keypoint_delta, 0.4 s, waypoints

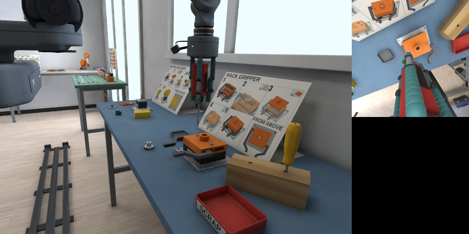R 85 149 732, -1 100 0, 71 1 -71, 47. Base. Camera 1199, 0 29 96, 100 -2 0

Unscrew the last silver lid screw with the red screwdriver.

R498524500512501492496499508 B500501500
